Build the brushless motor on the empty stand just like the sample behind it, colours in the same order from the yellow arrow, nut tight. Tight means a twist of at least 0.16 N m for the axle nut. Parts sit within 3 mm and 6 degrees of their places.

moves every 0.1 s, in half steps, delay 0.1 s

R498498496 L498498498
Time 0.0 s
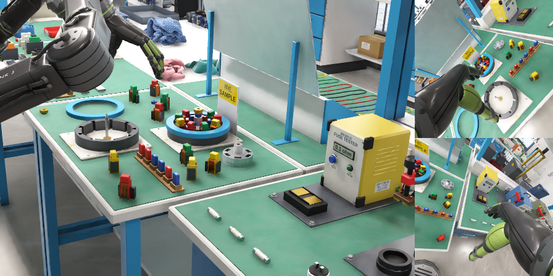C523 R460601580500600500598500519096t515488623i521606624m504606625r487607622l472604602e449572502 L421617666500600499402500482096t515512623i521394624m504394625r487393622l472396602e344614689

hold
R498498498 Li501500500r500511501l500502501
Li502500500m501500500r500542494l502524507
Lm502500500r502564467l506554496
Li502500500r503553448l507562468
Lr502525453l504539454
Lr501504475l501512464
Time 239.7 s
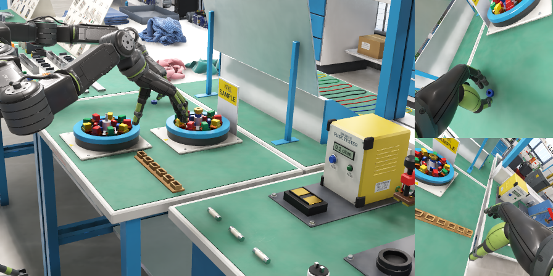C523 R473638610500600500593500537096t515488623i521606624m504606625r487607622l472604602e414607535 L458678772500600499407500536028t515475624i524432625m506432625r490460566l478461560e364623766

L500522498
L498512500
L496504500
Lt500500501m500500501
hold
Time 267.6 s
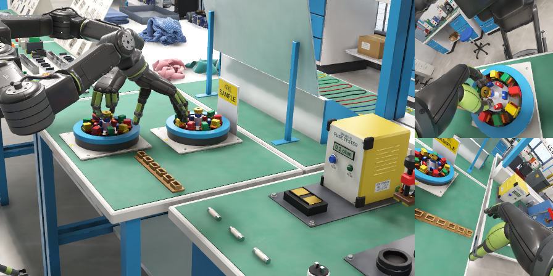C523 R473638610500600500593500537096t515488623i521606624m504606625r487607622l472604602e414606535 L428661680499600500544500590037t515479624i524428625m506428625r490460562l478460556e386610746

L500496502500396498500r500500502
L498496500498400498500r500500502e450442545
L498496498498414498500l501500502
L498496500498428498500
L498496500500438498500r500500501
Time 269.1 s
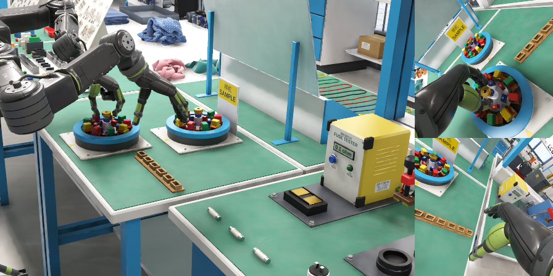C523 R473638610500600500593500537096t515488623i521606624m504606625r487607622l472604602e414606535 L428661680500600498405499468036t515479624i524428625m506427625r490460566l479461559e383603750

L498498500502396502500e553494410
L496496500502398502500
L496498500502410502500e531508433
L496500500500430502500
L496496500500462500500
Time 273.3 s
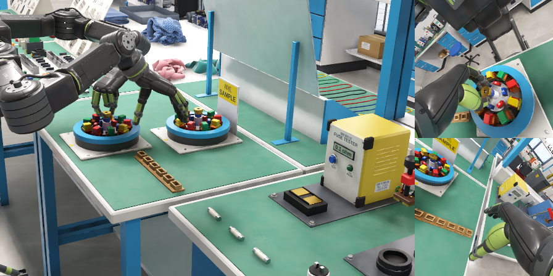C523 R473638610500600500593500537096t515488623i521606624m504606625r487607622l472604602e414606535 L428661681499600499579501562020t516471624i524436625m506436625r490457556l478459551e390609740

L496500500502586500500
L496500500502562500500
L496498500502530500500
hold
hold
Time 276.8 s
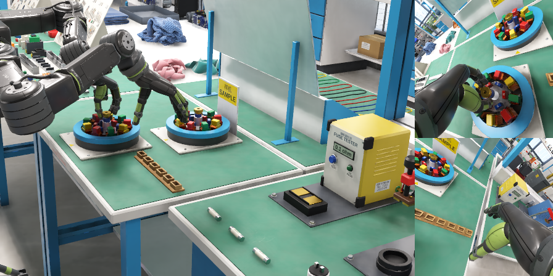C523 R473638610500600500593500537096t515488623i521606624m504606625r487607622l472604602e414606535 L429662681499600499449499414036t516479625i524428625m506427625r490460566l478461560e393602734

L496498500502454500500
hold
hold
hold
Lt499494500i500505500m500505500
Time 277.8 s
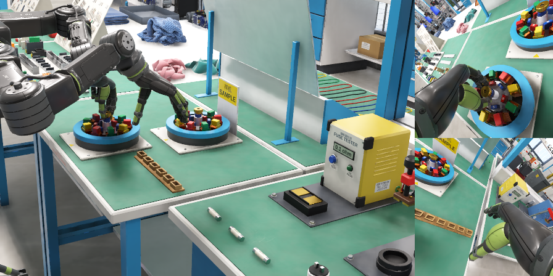C523 R473638610500600500593500537096t515488623i521606624m504606625r487607622l472604602e414606535 L428662681499600500475500403024t515473625i524434626m506434626r490460566l478461560e396603727

Lt500495498i500502499m500502499
Lt501487497i499504498m500503498r500500498l500500498
L496498498500504500500t502480495i499507498m500506497r500500497l501500497
L496496500500528500500t502480495i499508498m500507497
L498496502500556500500i499510498m500508497r500500497l501499497e487476529
L498496502500578500500t501485495i498509497m500507497r500500497
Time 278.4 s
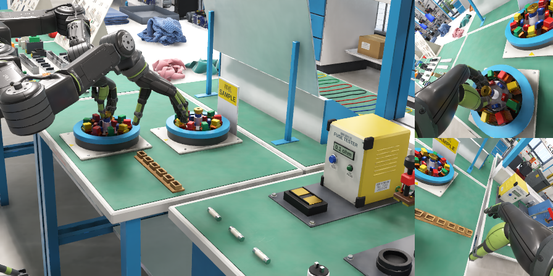C523 R473638610500600500593500537096t515488623i521606624m504606625r487607622l472604602e414606535 L428662681499600500461500408020t515471625i524435626m506435625r490460563l479461557e396603728

L498496502500594498500t501487496i498508497l501500498
L498496502498602498500t501485495r500500497l500500498e457474571
L498496500498602500500t501486496i499507498m500506498l500500498
L498496500500602500500t501484496i499508498r500499497l500500498
L498496500500600500500t501483495i499509498m500507498l500499498e442492568
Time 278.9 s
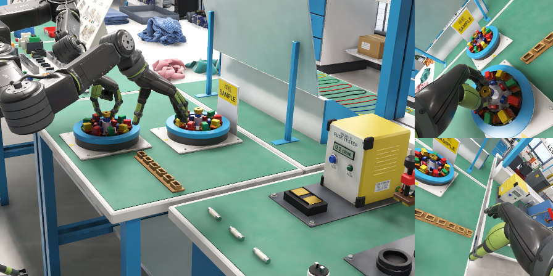C523 R473638610500600500593500537096t515488623i521606624m504606625r487607622l472604602e414606535 L428662681499600500404499472021t515471624i524436625m506436625r490460559l479460553e386596745

L498496500498600500500t501482494m500508497
L498496498498598500500r500499499e449490549
L498496498498586498500i498509497l500499499e466474523
L498496498498574498500
L498496498498566500500r499499499
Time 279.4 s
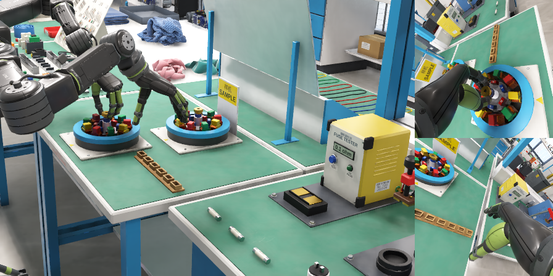C523 R473638610500600500593500537096t515488623i521606624m504606625r487607622l472604602e414606535 L428662681499600501416498554020t515471624i524436626m506436625r490459557l478459551e373593759

L498496498498564500500t501484496i499508498m500506498
L498496500498564498500t502482495m500507497r499499499e502524504
L496496500500564498500i499508497r500499499
L496498498500570500500i498509497
L496498498500584500500t501487496i499507498m500505498
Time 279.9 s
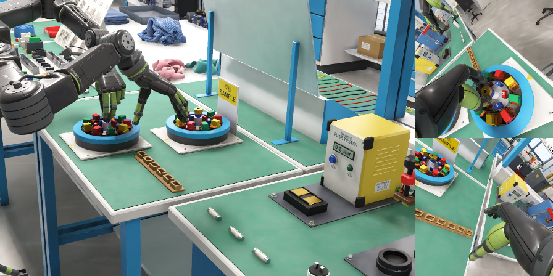C523 R473638610500600500593500537096t515488623i521606624m504606625r487607622l472604602e414606535 L428662681499600501461499592020t515471624i524436625m506436625r490457556l478458551e373596760

L496498498500594500500t501486496e543554466
L496498498500598500500t501484496
L496498498500602502500t501482495i498508498m500506498e558522434
L496498500500604502500t501481494i498509497m500507497
L496498500500604500500e558500416
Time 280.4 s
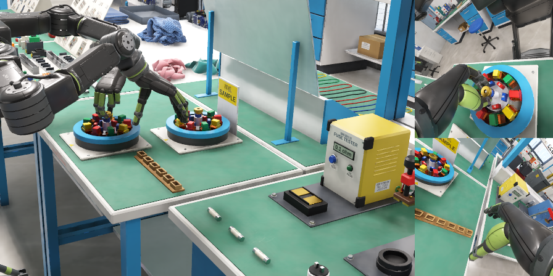C523 R473639610500600500593500537096t515488623i521606624m504606625r487607622l472604602e414606535 L428662681499600500546501589020t516471625i524436625m506436625r490457556l478458551e384609750

L496498500500604500500
L496498500502600500500
L496498500502588500500
L496496500504568500500e523486445
L496496500504536500500
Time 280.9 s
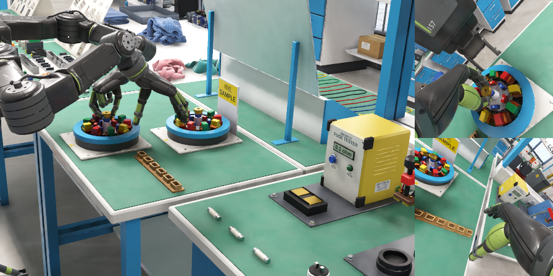C523 R473638610500600500593500537096t515488623i521606624m504606625r487607622l472604602e414606535 L429662680499600498598502522020t516471624i524436625m506436625r490457556l478458551e395609729

hold
hold
hold
L494498501502498498500t499489498i499506499m500504499
L494498501502494498500t500498500i500501500m500501500
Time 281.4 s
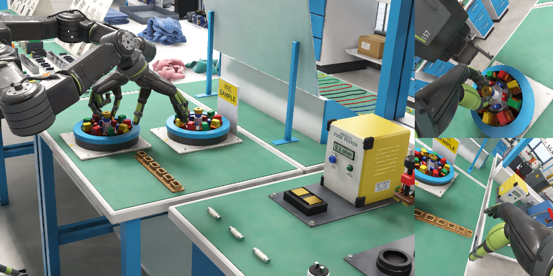C523 R473638610500600500593500537096t515488623i521606624m504606625r487607622l472604602e414607535 L429662680499600500599501512020t516471624i524436625m506436625r490457556l478458551e397608726

L496498502502476500500t500502500i500498500m500498500
L496498502500454500500t500503500i500496500m500496500
L496498502500428500500t500506499i500492500m500492500r500501501l500501501e479506550
L496498502500406500500t500506499r500501502
L498498502500398500500r500502506l501502505e454500581
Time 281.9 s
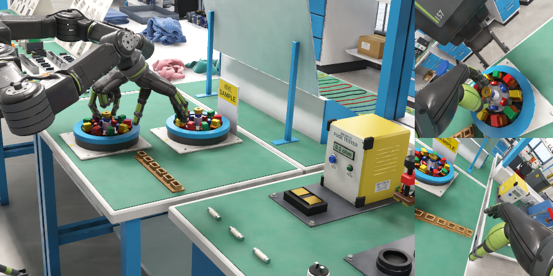C523 R473638610500600500593500537096t515488623i521606624m504606625r487607622l472604602e414606535 L428661680499600500586501551032t516477625i524430626m506431625r490458556l478459551e394609733

L496500502500396500500t499501500i499499500r500501504l501501504
L498498502500396500500r500502504
L498498500500396498500r500502503l501501503e441482572
L498498502500398498500r500501503
L498496502500404498500l500501503e450446545
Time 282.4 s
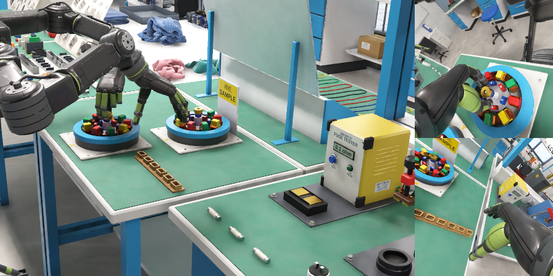C523 R473638610500600500593500537096t515488623i521606624m504606625r487607622l472604602e414606535 L428662680499600501507499600037t515479624i523428626m506428625r490461563l479461557e380607754

L498496500498418498500r500500502e468426521
L498496498500432498500r500500502
L498496500500438498500l500499501
L496498500500442500500r500499501
L494498501498444500500e499462488
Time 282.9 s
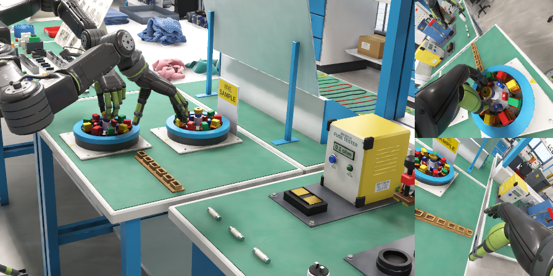C523 R473638610500600500593500537096t515488623i521606624m504606625r487607622l472604602e414606535 L428662680499600501441499581036t515479624i523428626m506428625r490461566l478461559e373589759

L496498500498444500500e502510502
L496500500500442500500e507546509
L498500502502430500500e518568502
L500498502500410500500
L500496500500400498500
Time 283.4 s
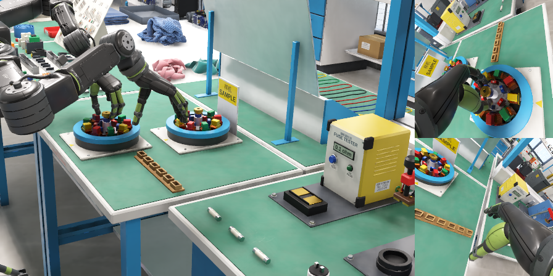C523 R473638610500600500593500537096t515488623i521606624m504606625r487607622l472604602e414606535 L428662681498600500406498534036t515479624i523428626m506428625r490460566l478461559e374593758

L500496498502396498500
L498498500502396500500
L498498500500396500500e562500413
L496500500500396502500e555496410
L496498502502396502500e548520417
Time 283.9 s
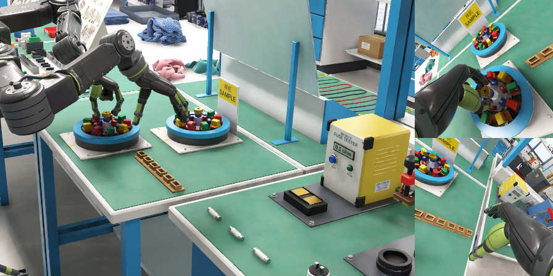C523 R473638610500600500593500537096t515488623i521606624m504606625r487607622l472604602e414606535 L428662681500600499418499443036t515479624i523428626m506428625r490460566l478461559e388597743

L496500500502404502500
L496500500502418502500e526520443
L496498500502446502500
L496498500502478500500
L496498500500494500500
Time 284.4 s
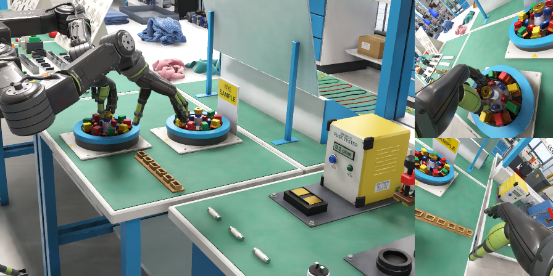C523 R473638610500600500593500537096t515488623i521606624m504606625r487607622l472604602e414607535 L429662681500600500473500404036t515479624i523428626m506428625r490460566l478461559e396602727

hold
Lt500498500i500503500m500502500
Lt500495500i500506500m500505500
hold
Lt500495500i500506500m500505500
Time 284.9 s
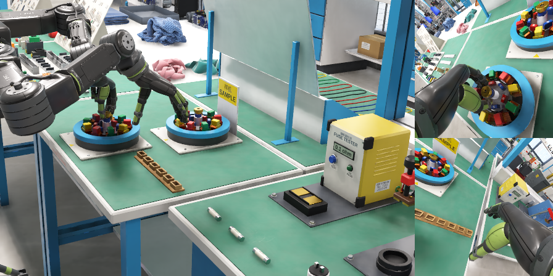C523 R473638610500600500593500537096t515488623i521606624m504606625r487607622l472604602e414607535 L428662681500600500474500403030t515476624i523431626m506431625r490460566l478461559e396602727

Lt500496500i500506500m500505500
Lt500496500i500506500m500505500
Lt500500499i500502499m500501500
Lt501493498i499504498m500502498r500500499l500500499
L498498500500502500500t501486496i499507497m500505497r500500497l500500497
L498498500500520500500t502483495i499510497m500508497l501500497
L496498500498546500500r500500497
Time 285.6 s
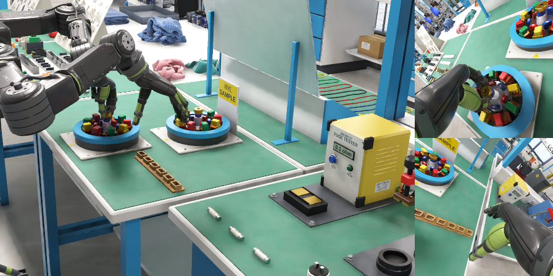C523 R473638610500600500593500537096t515488623i521606624m504606625r487607622l472604602e414607535 L428662681499600501472500404021t515472624i524436625m506435625r490460564l478460558e396602727

L496498502498576500500t501486496i499509498m499507498r500500497l501499498e479494548
L498498502498598500500t500490498i499507498m499505498l501500498
L498498500498610500500r500500497l500500498
L498498500500612498500t500487497i498508498r500500497l500500498
L496500500500612498500t501485496m500505498l500500498
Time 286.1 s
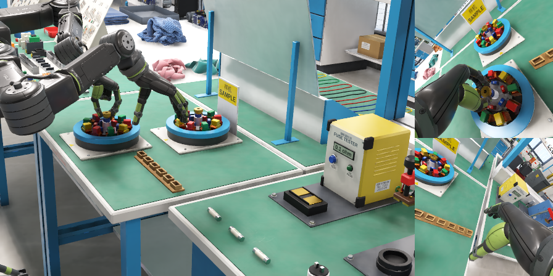C523 R473638610500600500593500537096t515488623i521606624m504606625r487607622l472604602e414606535 L428662681498600500411499454021t516472624i524436625m506436625r490460560l479460554e389599741

L496498502498612500500t501484496i498509498m500506498r500499497l500499498e431496579
L496498502498604500500l500499498
L498500502498592500500i499510497
L498500500498584500500t500486496r499499499l500499499e470488523
L498500500498576500500
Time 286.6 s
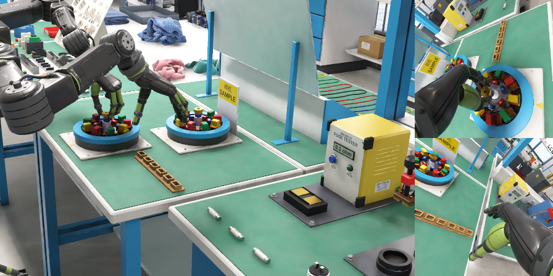C523 R473638610500600500593500537096t515488623i521606624m504606625r487607622l472604602e414606535 L428662681498600501411498546020t516471624i524436626m505436625r490459557l479459552e374598759

L498498500498570498500
L498498500498566498500t501485495r500498499
L498500500498566500500e506526499
L498500500500570500500t500487496i498508497m501505498
L498500500500572500500t500489497i498507498m501504499
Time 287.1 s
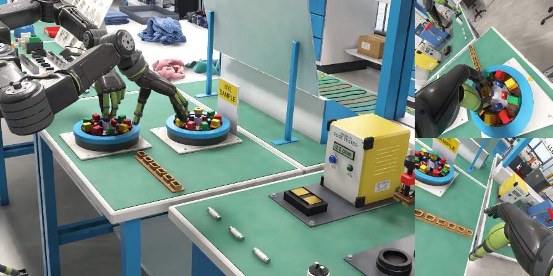C523 R473638610500600500593500537096t515488623i521606624m504606625r487607622l472604602e414607535 L428662680499600500456500590020t515471624i524436626m506436625r490457556l478458551e372599761

L496500500500580500500t501486496i498508497m500505498
L496500502500596500500t501484496m500506498e550536453
L498500500500608500500
L498500500498612500500i499509498e565514421
L496500500498614500500
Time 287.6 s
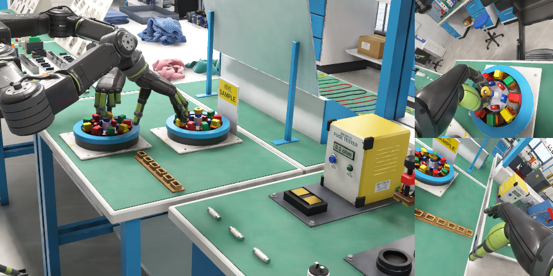C523 R473638610500600500593500537096t515488623i521606624m504606625r487607622l472604602e414607535 L428662680499600500539501592020t515472624i523436625m506436625r490457556l478458551e382610752

L496500500500614498500
L498500500502608498500e549492409
L498500500502596498500
L498498500502570500500
L498500500502536500500
